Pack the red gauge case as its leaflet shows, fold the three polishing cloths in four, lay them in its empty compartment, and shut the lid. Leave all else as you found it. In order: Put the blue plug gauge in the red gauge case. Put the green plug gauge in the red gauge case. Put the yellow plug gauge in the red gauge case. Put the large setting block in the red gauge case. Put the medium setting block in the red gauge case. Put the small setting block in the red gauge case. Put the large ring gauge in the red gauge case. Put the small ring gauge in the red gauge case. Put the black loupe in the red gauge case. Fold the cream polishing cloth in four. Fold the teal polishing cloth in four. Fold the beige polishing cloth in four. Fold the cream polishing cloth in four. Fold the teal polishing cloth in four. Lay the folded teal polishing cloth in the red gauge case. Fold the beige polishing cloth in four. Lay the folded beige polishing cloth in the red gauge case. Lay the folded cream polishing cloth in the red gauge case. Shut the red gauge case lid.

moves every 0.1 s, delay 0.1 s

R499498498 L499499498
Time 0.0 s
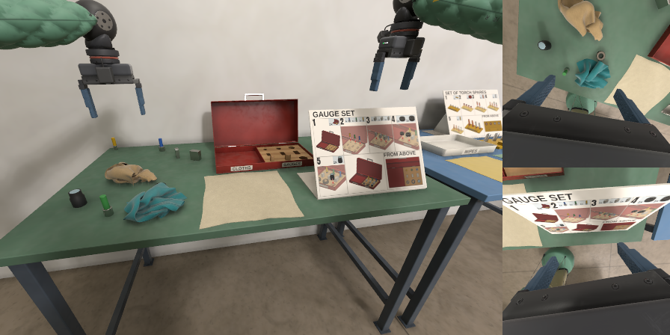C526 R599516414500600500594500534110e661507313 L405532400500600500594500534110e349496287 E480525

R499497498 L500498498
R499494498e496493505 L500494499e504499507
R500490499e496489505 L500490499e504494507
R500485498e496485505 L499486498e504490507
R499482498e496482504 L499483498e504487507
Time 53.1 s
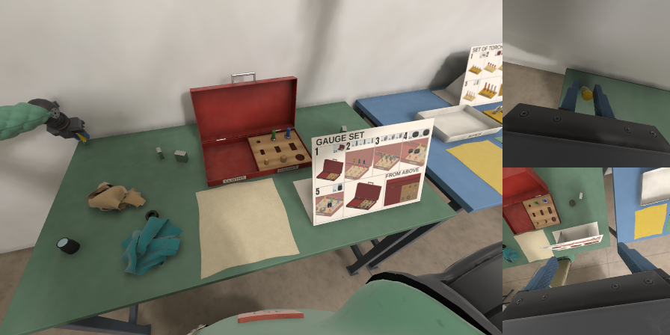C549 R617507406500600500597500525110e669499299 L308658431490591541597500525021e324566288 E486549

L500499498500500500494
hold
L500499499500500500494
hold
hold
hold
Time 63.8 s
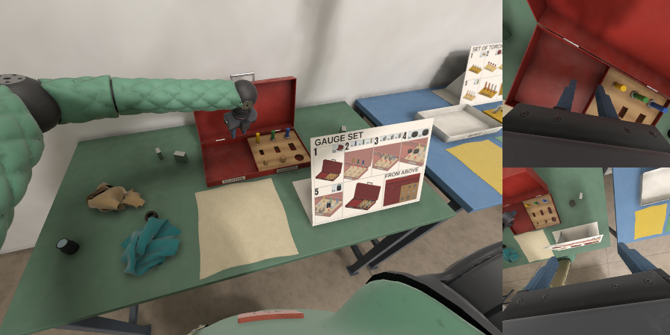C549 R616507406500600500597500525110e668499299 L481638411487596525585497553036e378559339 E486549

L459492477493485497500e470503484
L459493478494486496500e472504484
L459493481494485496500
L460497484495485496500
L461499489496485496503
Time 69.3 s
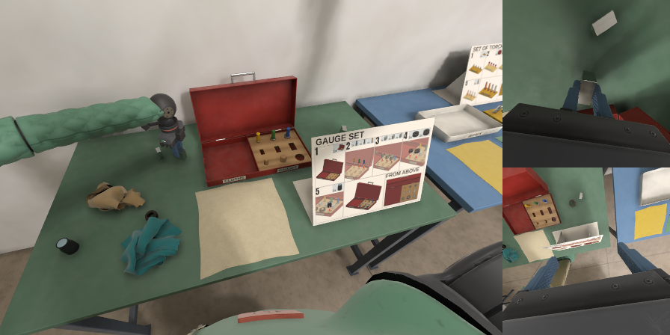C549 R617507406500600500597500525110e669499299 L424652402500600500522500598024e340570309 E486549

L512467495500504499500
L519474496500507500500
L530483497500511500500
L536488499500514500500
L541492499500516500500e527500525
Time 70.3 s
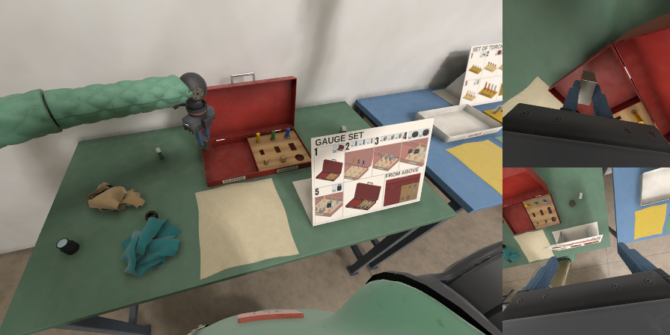C549 R616507406500600500597500525110e668499299 L458636401500600500562500578024e358564326 E486549

L544495501500515500500e536501524
L544496502500514500500e539504524
L545497505500513500500e541505523
L545498508500512499500e544505523
L545499510500510499500e546505522
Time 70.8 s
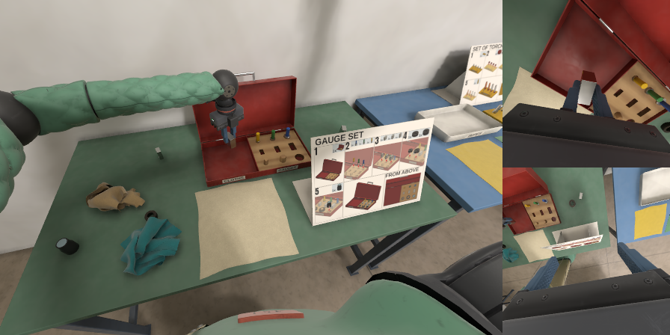C549 R616507406500600500597500525110e668499299 L482636403500600500581500559024e377564337 E486549

L547500512501509500500e549506521
L548500512501509500500e552506520
L546499512501510500500e552505518
L546499512501510500500e553505516
L546500512500509500500e556508514
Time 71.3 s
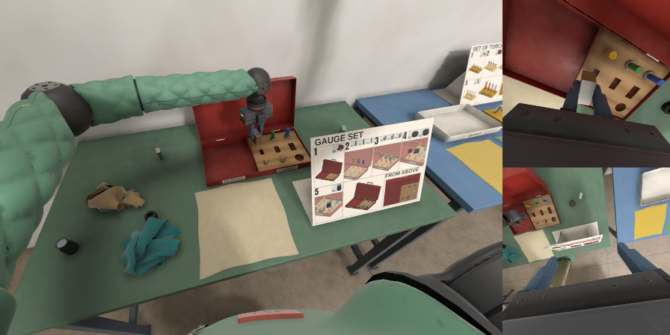C549 R616507405500600500597500525110e668499299 L507637410500600500590500543024e400565347 E486549

L547500512500509499500e557508512
L545500512501509499500e556505510
L542503511501508500500
L537506510501506500500
L531511508501504500500
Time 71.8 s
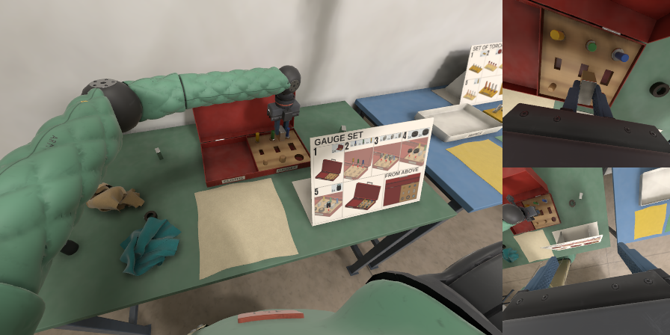C549 R615507405500600500597500525110e667498299 L531640417500600500596500529024e425568351 E486549

L524515506501503500500
L516518503
L508517502e524513498
L504513500e519511498
L501508499e515510498
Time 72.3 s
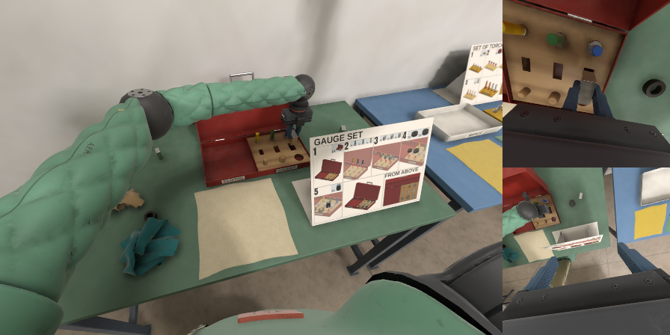C549 R615507405500600500597500525110e667498299 L542650420500600500597500525024e436573351 E486549

L500505498e513510498
L499502499e513507499
L499499499e512504499
Le511503499
hold
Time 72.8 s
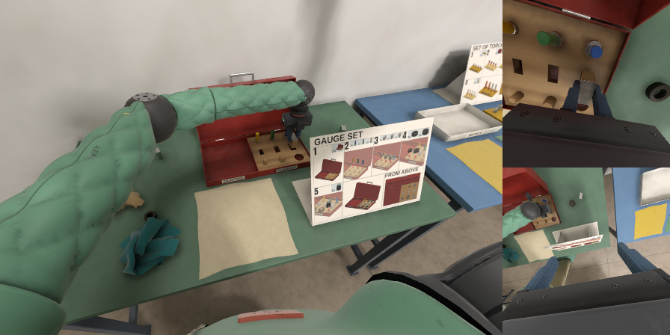C549 R615507405500600500597500525110e667498299 L542653420500600500597500525024e437575350 E486549

hold
hold
L499498498
L499499497
L499499497499501500500
L499499497
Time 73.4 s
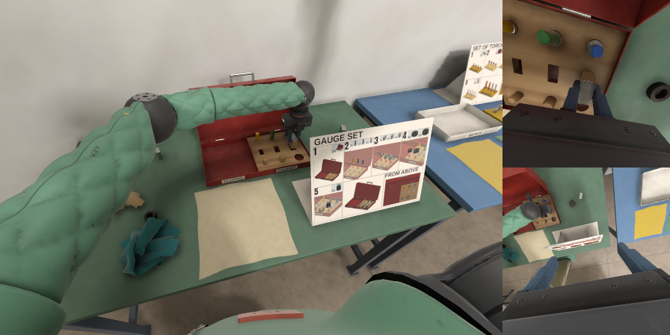C549 R615507405500600500597500525110e667498299 L542653419500600500597500525024e437575350 E486549

L500499497
L500499498
hold
L499498498
L499497498
hold
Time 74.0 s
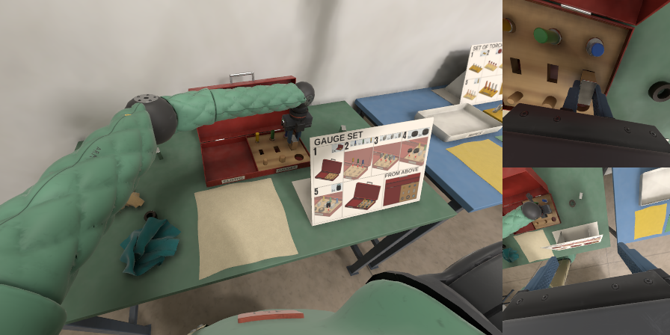C549 R615507405500600500597500525110e667498299 L542654419500600499597500524024e437576350 E486549

hold
L499498499
hold
L499499498
L499500498
L499501499
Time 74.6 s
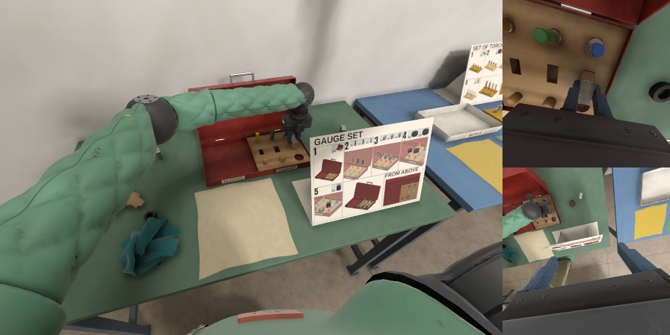C549 R615507405500600500597500525110e667498299 L542655419500600499597500524024e437576350 E486549

L500501499
L500500498
L499499498
hold
hold
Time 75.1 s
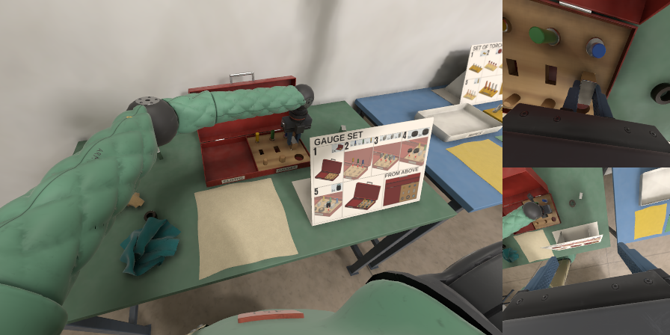C549 R615507405500600500597500525110e667498299 L542656419500600499597500524024e437577350 E486549

hold
L500498499
L500499499
L499501498
L499503498
L500502499
L500500499
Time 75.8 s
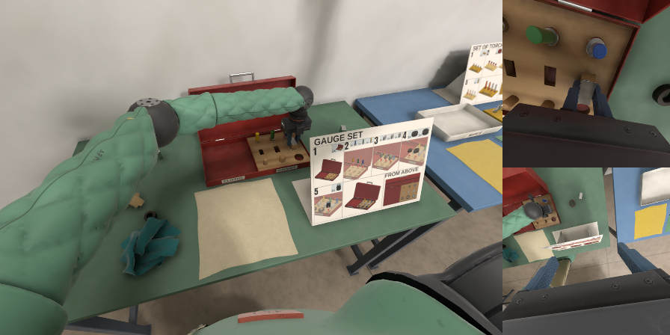C549 R615507405500600500597500525110e667498299 L542658419500600499597500524024e438578350 E486549

hold
hold
hold
L499498499500500500518
hold
hold
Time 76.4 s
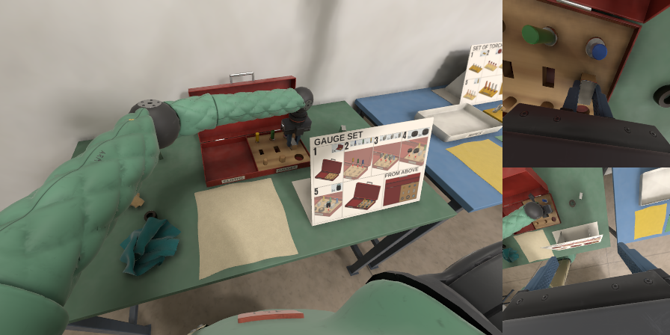C549 R615507405500600500597500525110e667498299 L542659419500600499597500524041e438579350 E486549

hold
L499499498
hold
hold
hold
R498501501 L500493499
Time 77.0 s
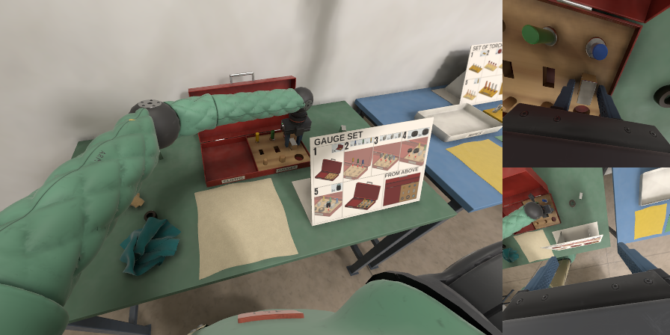C549 R615507405500600500597500525110e667498299 L542659419500600499597500524042e438579350 E486549

R497504505e496504513 L499488499
R495510510e496510518 L497481498
R494516515500501500497e495512521 L494476497
R494522517e495516523 L486475496500499500500
R493527518500502500492e496521524 L476475494e482488502
